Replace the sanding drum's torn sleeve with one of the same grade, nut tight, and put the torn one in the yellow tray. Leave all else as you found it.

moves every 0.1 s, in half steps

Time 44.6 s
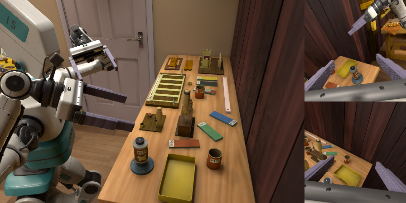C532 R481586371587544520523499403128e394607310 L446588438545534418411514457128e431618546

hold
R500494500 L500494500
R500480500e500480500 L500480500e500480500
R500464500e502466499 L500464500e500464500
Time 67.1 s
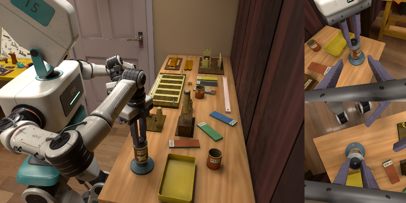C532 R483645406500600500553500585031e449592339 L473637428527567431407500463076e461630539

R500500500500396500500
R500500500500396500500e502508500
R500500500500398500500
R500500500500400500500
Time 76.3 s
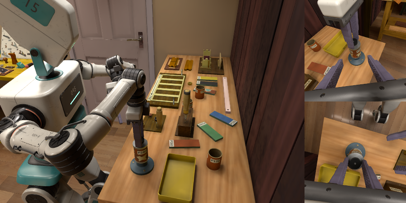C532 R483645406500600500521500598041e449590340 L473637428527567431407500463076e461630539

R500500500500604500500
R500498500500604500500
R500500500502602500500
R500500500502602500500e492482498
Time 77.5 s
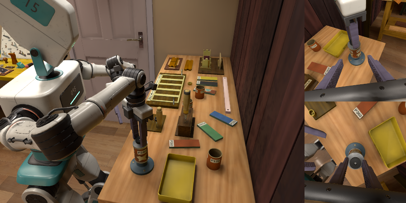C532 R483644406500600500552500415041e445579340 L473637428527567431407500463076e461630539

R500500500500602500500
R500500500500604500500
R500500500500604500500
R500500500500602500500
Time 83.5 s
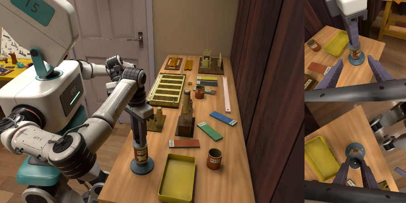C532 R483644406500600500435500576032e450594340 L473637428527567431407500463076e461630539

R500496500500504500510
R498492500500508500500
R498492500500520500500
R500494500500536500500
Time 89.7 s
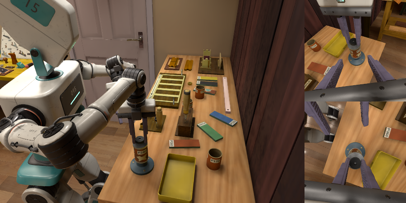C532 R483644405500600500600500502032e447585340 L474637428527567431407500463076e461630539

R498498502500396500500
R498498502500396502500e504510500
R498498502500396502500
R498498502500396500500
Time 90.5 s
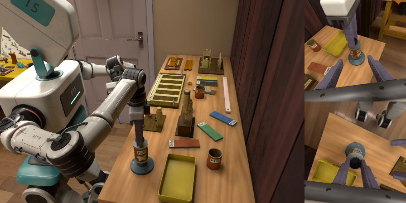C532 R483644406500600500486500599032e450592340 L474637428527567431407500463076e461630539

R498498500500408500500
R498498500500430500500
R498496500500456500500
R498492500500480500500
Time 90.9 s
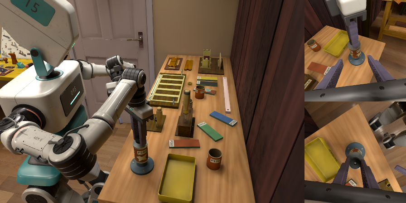C532 R483644406500600500436500577032e450594340 L474637428527567431407500463076e461630539

R498490500
hold
hold
R498498500500500500500
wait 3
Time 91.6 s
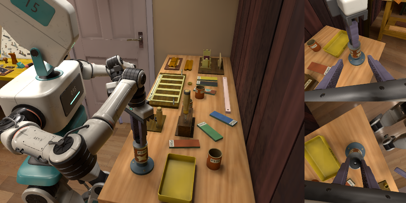C532 R483644406500600500434500576032e450594340 L473637428527567431407500463076e461630539

R500500500
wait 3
R498494500500504500510
R498490500500508500500
R498490500500520500500
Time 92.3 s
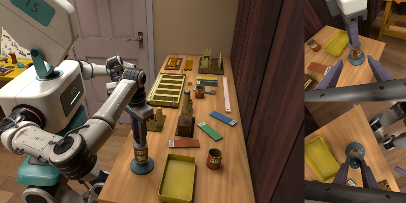C532 R483644406500600500437500577032e450594340 L474637428527567431407500463076e461630539

R498490500500538500500
R498492500500558500500
R500502500500576502500
R502502500500592502500
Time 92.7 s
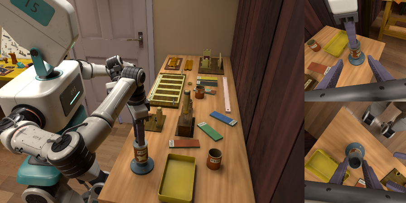C532 R483643406500600500474500597042e450593340 L473637428527567431407500463076e461630539

R500500500500602500500e494480500
R498502500500606500500
R500502500500606500500
R502502500500606500500
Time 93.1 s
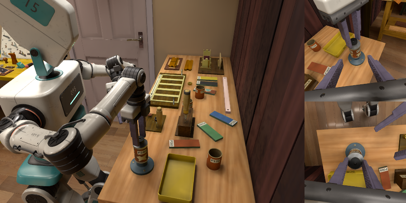C532 R483643406500600500551500586042e449589340 L473637428527567431407500463076e461630539

R500500500500606500500
R498500500500604500500e494482500
R500500500500604500500
R500500500500606500500
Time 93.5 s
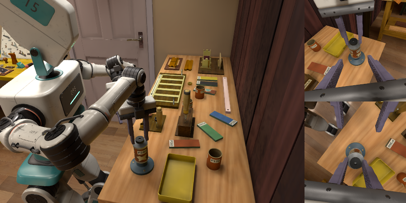C532 R483643406500600500595500532042e448586340 L473637428527567431407500463076e461630539

R500502500500606500500
R500500500500606500500e492482500
R500500500500606500500
R500500500500606498500
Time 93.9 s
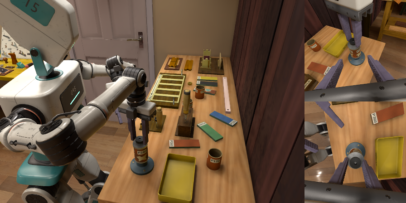C532 R483644405500600500588500453042e446582340 L473637428527567431407500463076e461630539

R500502500500606500500e492478504
R500502500500606500500
R500500500500606500500
R500500500500604500500
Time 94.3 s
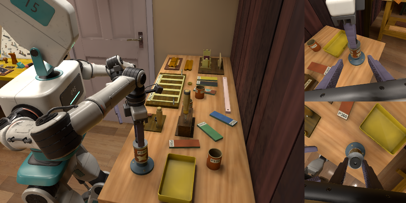C532 R482644406500600500516500401042e445578341 L473637429527567431407500463076e461630539

R500500500500602500500
R500500502500584500500
R500500500500558500500e494482506
R500500500500530500500
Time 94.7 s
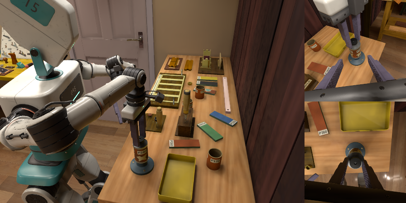C532 R483644406500600500455500411042e443575342 L473637428527567431407500463076e461630539

R500500500500510500500
hold
hold
R500500500500500500486
hold
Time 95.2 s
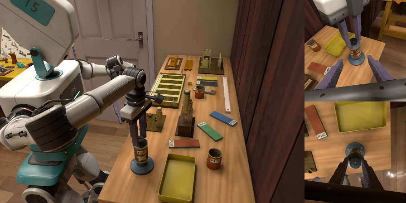C532 R483644406500600500451500413042e443574342 L473637428527567431407500463076e461630539

hold
hold
hold
hold
R500500500500490500496
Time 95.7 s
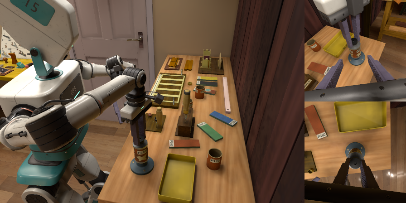C532 R483644406500600500452500413031e443574342 L473637428527567431407500463076e461630539

R500500500500474500500
R500500500500454500500
R500500500500432500500
R500500500500414500500
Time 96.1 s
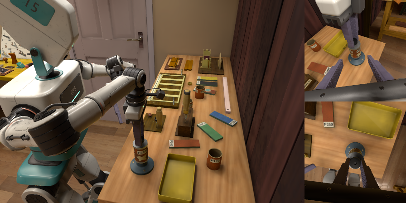C532 R483644406500600500492500400031e444576341 L473637428527567431407500463076e461630539

R500500500500402500500
R500500500500396500500e506516498
R500500500500394500500
R500500502500394500500
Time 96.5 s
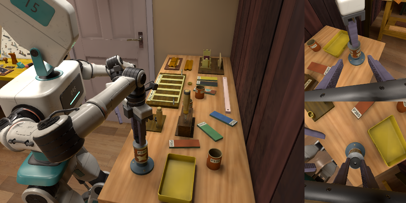C532 R483644405500600500565500424031e446581340 L473637428527567431407500463076e461630539

R500500502500394500500
R500500502500394500500e506514498
R500500502500394500500
R500500502500392500500
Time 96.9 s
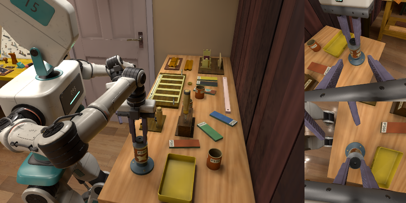C532 R483644405500600500600500496031e447584340 L473637428527567431407500463076e461630539

R498500502500392500500
R498500502500394502500e504512500
R498500502500394502500
R498500500500394502500
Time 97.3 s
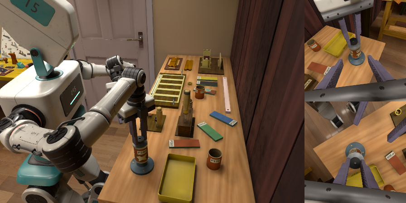C532 R483644406500600500578500563031e449588340 L473637428527567431407500463076e461630539

R498500500500394502500
R498500500500394502500e504512500
R498500500500394502500
R498500500500394502500
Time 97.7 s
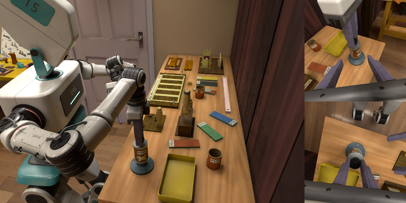C532 R483644406500600500498500600031e449591340 L473637428527567431407500463076e461630539

R498500500500392502500
R500500500500404500500
R500500500500428500500e502502502
R500498500500456500500
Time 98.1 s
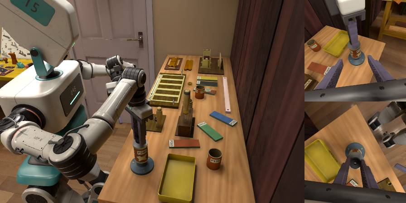C532 R483644406500600500439500579031e450594340 L473637428527567431407500463076e461630539

R500494500500480500500
R500494500
hold
hold
hold
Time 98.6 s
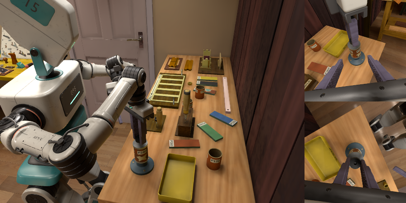C532 R483643406500600500435500576031e450594340 L473637428527567431407500463076e461630539

R498482500500502500500
R496466494500504500500 L502500498
R482456476500510500500e476464482 L506504484500496500500
R466456454500516500500e458460462 L514510464500490500500
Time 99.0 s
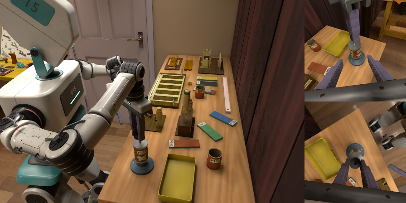C532 R481637403500600500438500578031e448589339 L474637427528567431408500462076e462630538

R454460434500520500500e448478446 L522516440500484500500
R446466424500522500500e442494440 L530520422500480500500
R446472422500522502500e432490440 L532520418500478500500
R450476428498520502500e430486448 L530520426500480498500
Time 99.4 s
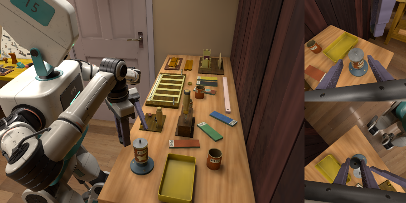C532 R470629388501600501451500587031e434586325 L480642411537567436414499449076e469631520

R460482446498514502500e448494464 L524522448500488498500
R474488466498510502500e468502476 L518522472
R490494484 L510512490498498500500
hold
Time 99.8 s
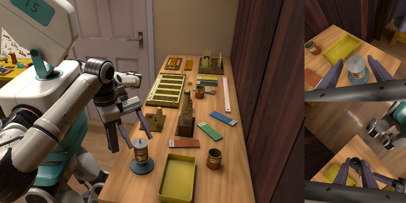C532 R464626379500600500459500591031e426585320 L484646404541567438417500444076e470632512

L498500500
hold
R500500500 L500500500500500500477
hold
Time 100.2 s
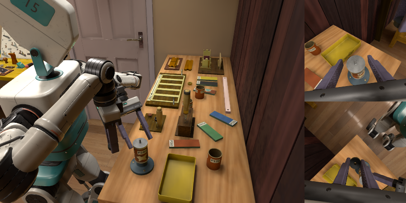C532 R464626379500600500459500591031e426585320 L484646404541567438417500444076e470632512

hold
hold
L500498500
L500482500
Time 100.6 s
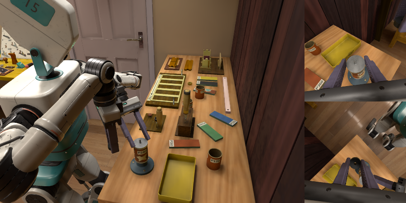C532 R464626379500600500458500591031e426585320 L484645404541567438417500444056e470632512

L500464500
L498452504
L498452516
L494470542
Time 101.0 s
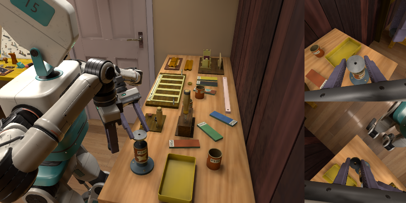C532 R464626379500600500458500591031e426585320 L483635406541567438417500444056e471627511

L488496566
L486530574
L488560570500502500500
L492580556500504500500
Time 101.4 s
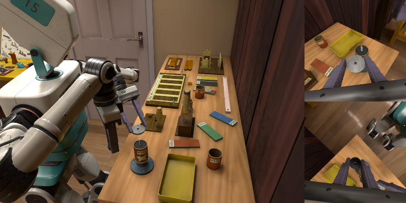C532 R464626379500600500458500591031e426585320 L481642420541566438417500445056e466632527

L494592544502506500500
L494598534502508500500
L496596526500508500500
L496586516
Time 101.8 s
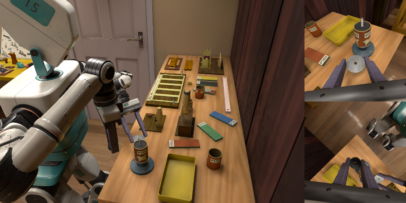C532 R464626379500600500458500591031e426585320 L480663428538567436414500449056e453644542

L498572508500502502500
L500552504
L500532502502502500500
L500514500
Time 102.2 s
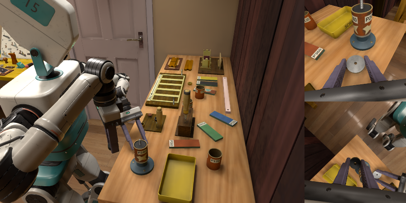C532 R464626379500600500458500591031e426585320 L480675430536567435413500451056e448649545

L498504500500500500500
hold
hold
L502502500500500500523
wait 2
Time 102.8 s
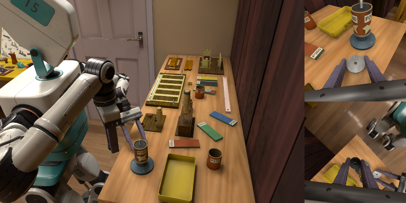C532 R464626379500600500458500591031e426585320 L480675429536567435413500451056e447649546

hold
hold
hold
L498496500
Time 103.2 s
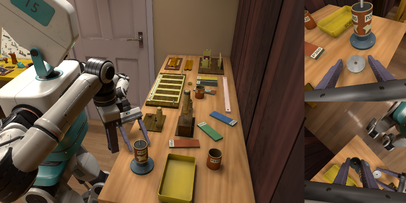C532 R464626379500600500458500591031e426585320 L480676430537567435413500451079e447649546

L498480498
L500460490500498500500
L498446464498496500500e542488454
L496436438498494498500e558488422
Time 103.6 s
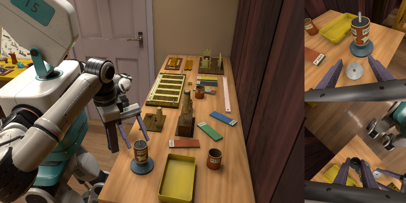C532 R464626379500600499458500591031e426585320 L479666424538566435414500449079e452647541

L498438422498494498500e560490398
R500500500502500500500 L508444416498494498500e554486392
R500500500 L524460420498494498500e540482406
L536476428498496498500
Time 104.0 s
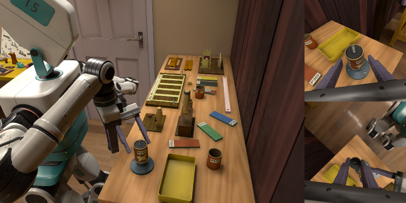C532 R464626379500600500459500591031e426585320 L482656406542565437416500445079e464644518

L532498448
L522516468498498500500
L512514486
hold
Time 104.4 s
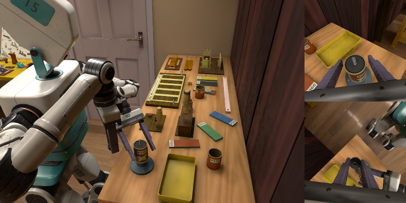C532 R464626379500600500458500591031e426585320 L486657400542565437417500444079e465644511

hold
hold
hold
L500500500500500500472
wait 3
